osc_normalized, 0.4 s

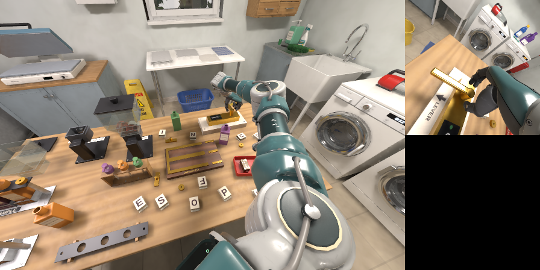R 515 -653 125, 0 1 -100, -44 -90 0, 42, tips 14 19 124, 24 76 125, 8 76 125, -10 42 60, -22 40 55. Base. Head -41 47. Camera 114 -59 634, 51 -45 -73, -66 -75 0

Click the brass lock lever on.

[0.055, 0.118, 0.054, 0.000, 0.000, 0.000, 0.15, 0.000, 0.000, 0.000, 0.000, -0.009, 0.001, 0.000, 0.000, 0.000, -0.004, 0.007, 0.023, -0.001, -0.004, 0.030, 0.000, 0.000, 0.000, 0.000, 0.000]
